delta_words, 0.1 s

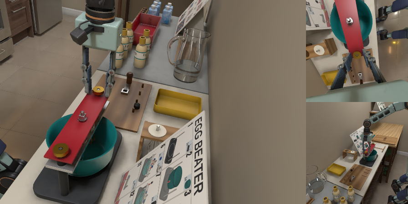R -88 380 555, 0 100 0, -99 0 11, 41. Base. Camera 1380, 9 59 80, 99 -15 0

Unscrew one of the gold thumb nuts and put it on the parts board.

R right 0 cw 28 B500500500
